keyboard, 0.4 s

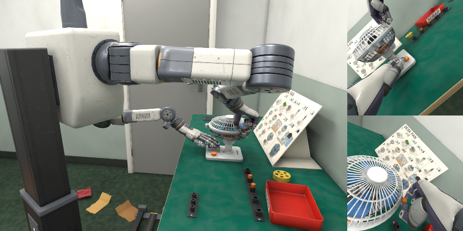R 286 341 890, 7 100 3, 92 -7 37, 2, tips 17 35 105, 18 58 107, 6 45 63, -10 43 56, -22 41 51. L 100 485 1018, 17 98 -4, -94 18 29, 32, tips 56 -104 74, 26 -145 96, 4 -156 98, -18 -150 89, -40 -122 85. Base. Camera 1356, 0 29 96, 100 1 0

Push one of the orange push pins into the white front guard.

R> f4 x2 L> x15 index 1 2 0 ring 0 4 6
